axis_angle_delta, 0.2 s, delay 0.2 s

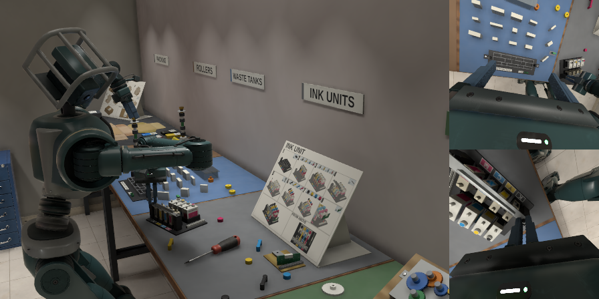R 278 24 74, -1 0 -100, -96 29 1, 8. L 316 387 319, 33 -16 -93, -2 -99 16, 110. Base. Camera -112 -1585 703, 38 89 -27, 92 -40 -4

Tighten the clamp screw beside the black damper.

right position: 0.0 0.0 0.0; rotation: 0.00 0.00 -1.00 28.1; gripper: 0.5
left position: 0.0 0.0 0.0
base: 0.0 0.0 0.0
